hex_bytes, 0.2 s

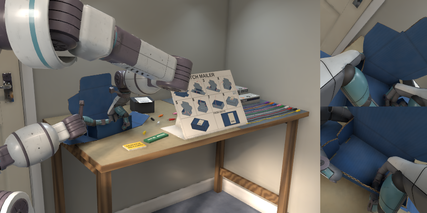R -177 551 1568, 32 90 -28, -66 43 61, 0, tips 23 36 135, 30 56 130, 8 56 79. L -298 502 1524, 59 27 76, 81 -18 -56, 119, tips 31 23 146, 29 -144 142, 6 -145 143. Base. Camera 557, 0 26 96, 100 -1 0

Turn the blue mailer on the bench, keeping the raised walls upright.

9097CF81680D890925FFF8008008008008008008008008007DB79B7596D67C685E0007F981A7EC80580180D80080680C800800800
